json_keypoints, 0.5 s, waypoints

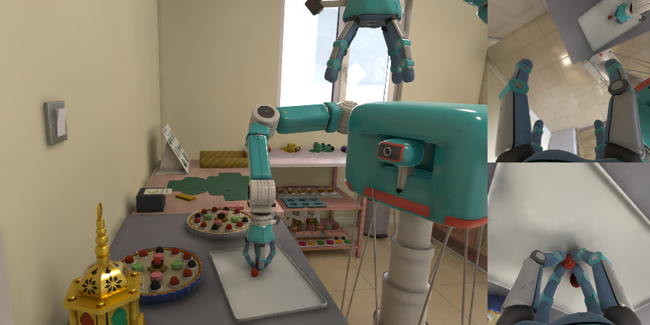R 476 -147 781, 0 0 -100, 35 94 0, 17, tips 0 -15 123, 15 0 123, 0 15 123, -15 0 123. L 523 220 1296, 0 0 -100, 0 -100 0, 126, tips 0 73 123, 73 0 123, 0 -73 123, -73 0 123. Base. Camera 952 605 1272, -47 -85 -21, -88 48 2
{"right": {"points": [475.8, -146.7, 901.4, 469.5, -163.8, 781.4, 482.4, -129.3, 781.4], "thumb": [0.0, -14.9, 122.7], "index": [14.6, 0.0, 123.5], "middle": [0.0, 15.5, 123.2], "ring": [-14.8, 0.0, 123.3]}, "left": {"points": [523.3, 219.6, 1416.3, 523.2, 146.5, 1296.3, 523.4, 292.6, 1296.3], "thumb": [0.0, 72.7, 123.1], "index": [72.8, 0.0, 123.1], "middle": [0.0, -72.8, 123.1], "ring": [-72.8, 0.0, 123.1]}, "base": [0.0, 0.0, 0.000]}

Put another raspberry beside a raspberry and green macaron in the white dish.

{"right": {"points": [472.0, -157.8, 933.4, 468.2, -167.9, 813.4, 475.9, -147.4, 813.4], "thumb": [0.0, -11.8, 121.3], "index": [7.3, 0.0, 120.3], "middle": [0.0, 8.8, 120.5], "ring": [-8.9, 0.0, 120.7]}, "left": {"points": [523.2, 219.7, 1416.3, 523.1, 146.6, 1296.3, 523.3, 292.7, 1296.3]}}
